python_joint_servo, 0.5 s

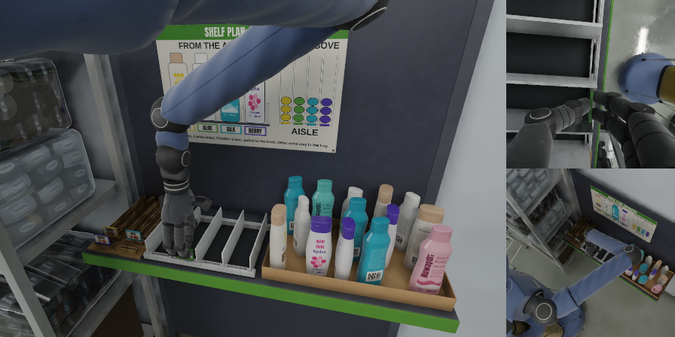R joints 91 24 -124 109 -57 -7 -8, 626 -74 56, -4 1 -100, -100 0 4, 0, tips 0 -10 176, 15 10 177, -15 10 178. Torso joints 911. Base. Camera 59 -416 605, 87 23 -45, 24 -97 -2
arm.servo_j([1.595, 0.410, -2.168, 1.901, -1.003, -0.125, -0.138])
arm.gripper.move(0.000)
arm.move_thumb(0.000, -0.010, 0.176)
arm.move_index(0.015, 0.010, 0.177)
arm.move_middle(-0.015, 0.010, 0.178)
torso.move(0.911)
base.move(0.000, 0.000, 0.000)

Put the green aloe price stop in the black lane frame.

arm.servo_j([1.583, 0.407, -2.170, 1.891, -0.996, -0.134, -0.143])
arm.move_thumb(0.000, 0.016, 0.160)
arm.move_index(0.015, -0.010, 0.167)
arm.move_middle(-0.015, -0.012, 0.167)
